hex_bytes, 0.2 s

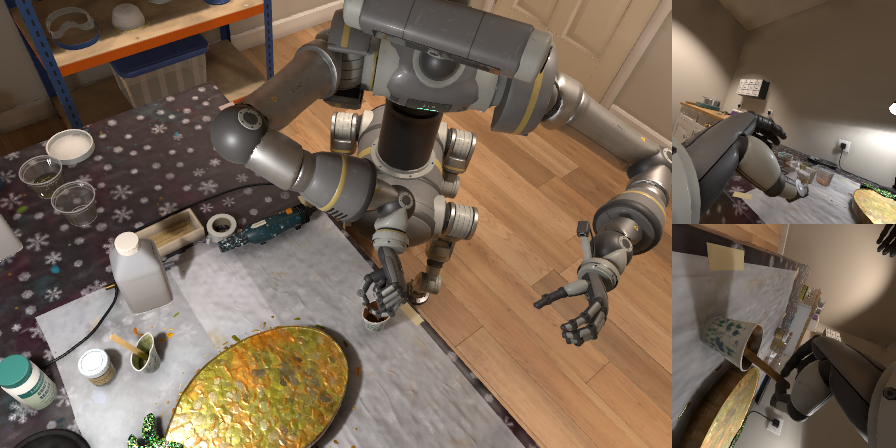R 110 815 431, -67 44 -60, 66 0 -75, 1, tips 15 29 91, 15 47 92, 5 38 53, -8 35 48, -18 35 43. L 404 727 386, -89 28 -36, -18 50 85, 61, tips 13 -2 104, 18 -76 105, 3 -76 105, -10 -77 102, -23 -77 91. Camera 911, 5 79 61, 100 -7 0

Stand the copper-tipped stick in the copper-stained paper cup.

800800800800800800F448007F180080080E8008008008008008008008008008008008008008008008003C3800800800800800800800800800800800800800800800
